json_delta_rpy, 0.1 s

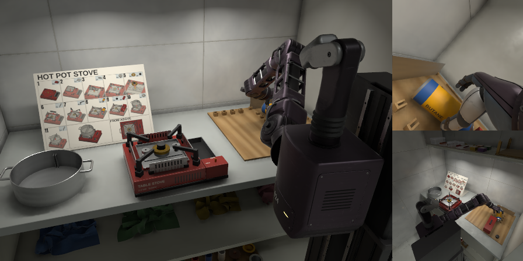R -122 -687 76, -37 -19 -91, -81 -41 42, 68, tips 13 -1 104, 20 79 105, 5 80 105, -8 34 55, -18 33 50. Base. Camera 407 556 643, -13 -87 -47, -99 14 1

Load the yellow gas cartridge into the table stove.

{"arm": {"position": {"x": -2.7, "y": -2.3, "z": -8.6}, "rotation": {"roll": -0.5, "pitch": 1.1, "yaw": -0.1}}}
